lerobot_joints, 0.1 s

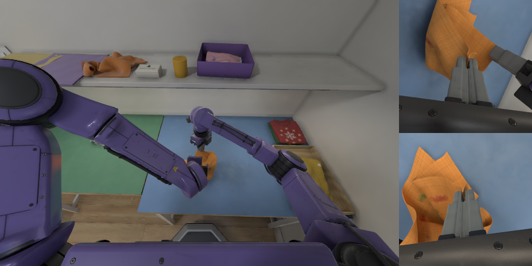R joints 62 14 115 88 -70 -132 -117, 495 -7 104, 0 1 -100, 76 -64 -1, 3. L joints 129 11 57 135 -94 -74 56, 380 13 144, 58 -5 -81, 81 -7 58, 3. Torso joints 709. Base. Head 0 50. Camera 127 0 660, 64 0 -77, 0 -100 0
{"right_j1.pos": 62.4, "right_j2.pos": 14.5, "right_j3.pos": 114.7, "right_j4.pos": 88.4, "right_j5.pos": -69.8, "right_j6.pos": -131.5, "right_j7.pos": -117.4, "right_grip.pos": 3, "left_j1.pos": 128.6, "left_j2.pos": 10.7, "left_j3.pos": 56.8, "left_j4.pos": 135.1, "left_j5.pos": -93.7, "left_j6.pos": -74.0, "left_j7.pos": 55.9, "left_grip.pos": 3, "t1.pos": 708.8, "forward.pos": 0.0, "left.pos": 0.0, "turn_left.pos": 0.0, "pan.pos": 0.0, "tilt.pos": 50.0}

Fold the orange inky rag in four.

{"right_j1.pos": 66.9, "right_j2.pos": 17.1, "right_j3.pos": 113.2, "right_j4.pos": 90.7, "right_j5.pos": -63.9, "right_j6.pos": -132.3, "right_j7.pos": -103.3, "right_grip.pos": 6, "left_j1.pos": 131.3, "left_j2.pos": 15.1, "left_j3.pos": 58.7, "left_j4.pos": 135.5, "left_j5.pos": -87.2, "left_j6.pos": -72.7, "left_j7.pos": 48.3, "left_grip.pos": 6, "t1.pos": 708.0, "forward.pos": 0.0, "left.pos": 0.0, "turn_left.pos": 0.0, "pan.pos": 0.0, "tilt.pos": 50.0}
